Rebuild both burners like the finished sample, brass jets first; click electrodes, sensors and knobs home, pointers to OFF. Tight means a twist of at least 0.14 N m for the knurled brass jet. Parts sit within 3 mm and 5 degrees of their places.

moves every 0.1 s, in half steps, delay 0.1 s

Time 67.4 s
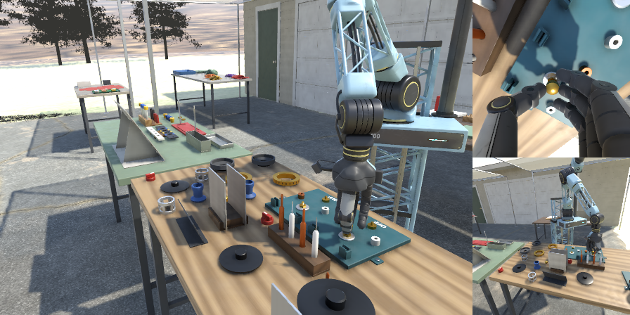C519 R571610432500600500548500588020t500479676i530516677m500523678r470516677e580456510

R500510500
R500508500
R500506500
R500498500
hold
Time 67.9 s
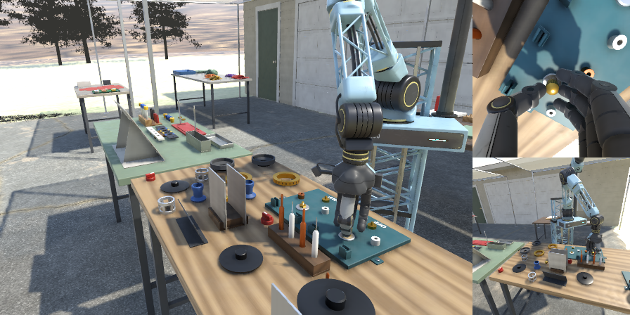C519 R570612432500600500548500588020t500479676i530516677m500522678r470516677e580457509

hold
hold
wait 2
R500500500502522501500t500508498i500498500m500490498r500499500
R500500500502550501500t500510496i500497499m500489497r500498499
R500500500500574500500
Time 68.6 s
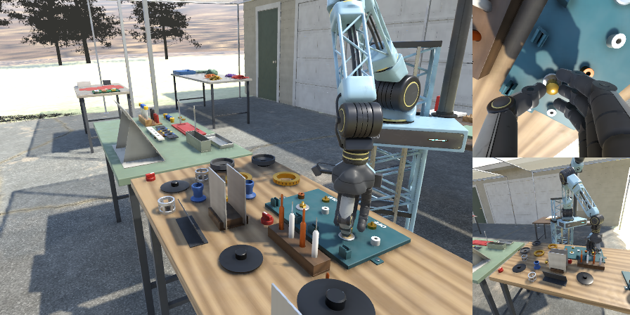C519 R570611432500600500554500584020t500479676i530516677m500522678r470516677e581456508

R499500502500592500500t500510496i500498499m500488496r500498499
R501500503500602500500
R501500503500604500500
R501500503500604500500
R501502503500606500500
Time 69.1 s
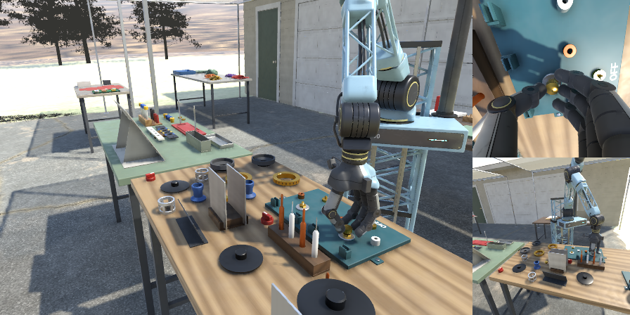C519 R570611432500600500599500516019t500480675i530513676m500522678r470514676e590453502

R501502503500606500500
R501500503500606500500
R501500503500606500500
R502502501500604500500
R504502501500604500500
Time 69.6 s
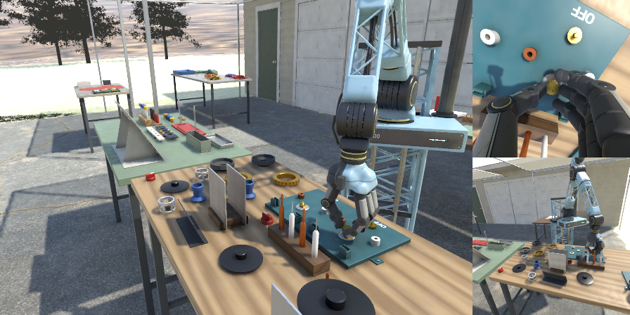C519 R570611433500600499559499419019t500480675i530513676m500522678r470513676e604451495

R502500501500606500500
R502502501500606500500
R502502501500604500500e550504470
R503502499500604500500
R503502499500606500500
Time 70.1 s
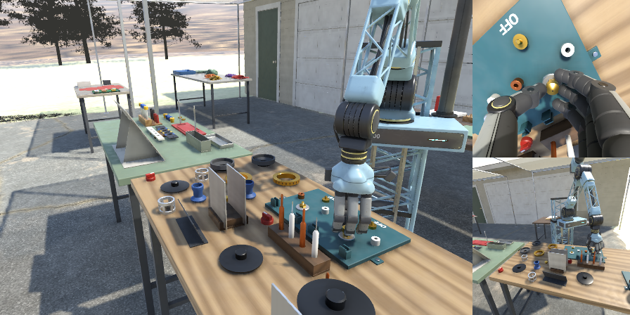C519 R570612433500600499474499404019t500480675i530513676m500522678r470513676e613451489

R503502499500606500500
R503502499500604500500
R501502498500604500500
R501502498500602500500
R501502498500602500500
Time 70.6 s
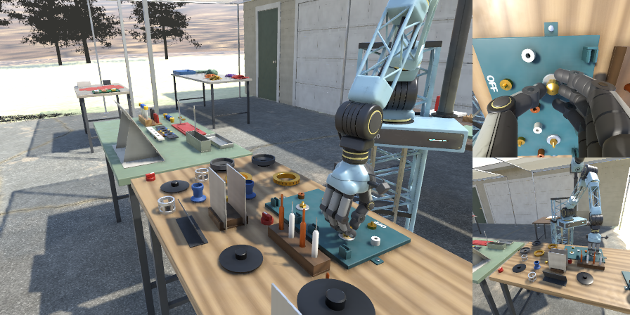C519 R571612433500600499405499470019t500480675i530513676m500522678r470513676e626453481

R500502500502600501500
R498502499502600501500
R498502499499600502500
R498502499499598502500
R498502499500596500500e549528467
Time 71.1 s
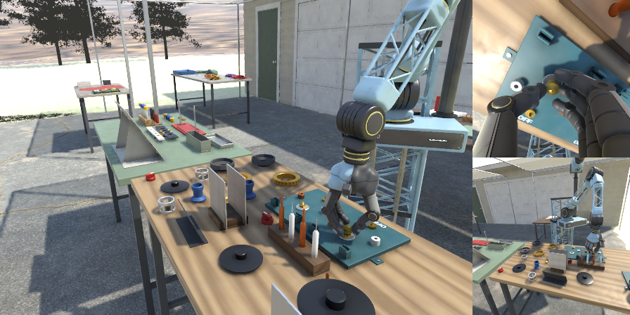C519 R571612432499600499420500560019t500480675i530513676m500522678r470513676e638457473

R498502499500596500500
R497502501500594500500
R497502501500594500500
R497502501502594501500
R499502502502592501500
